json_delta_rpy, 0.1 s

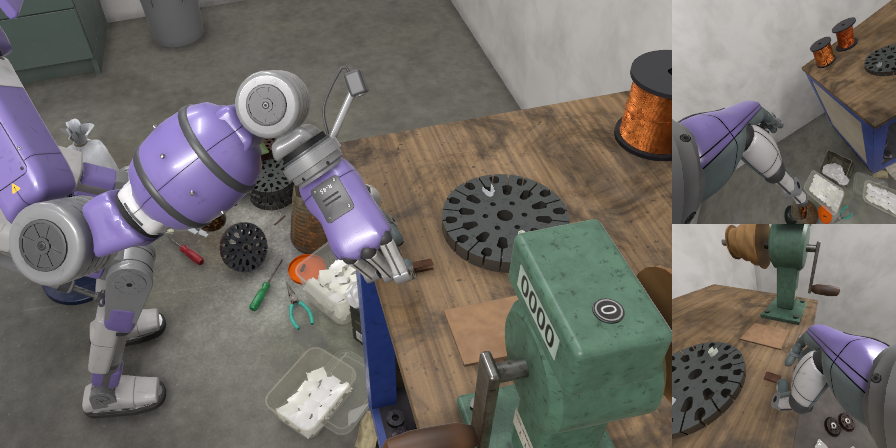R 562 -500 22, 50 1 -87, 1 -100 -1, 13, tips 17 27 106, 17 67 108, 6 43 75, -10 40 66. L 482 -60 202, 0 0 -100, -100 0 0, 96, tips 15 12 123, 21 -106 124, 4 -106 125, -13 -107 122. Camera 443 -984 589, 7 70 -71, 98 -18 -8

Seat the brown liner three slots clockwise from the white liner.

{"right": {"position": {"x": 0.1, "y": 0.1, "z": 0.0}}, "left": {"position": {"x": 0.0, "y": 0.1, "z": 0.0}}}
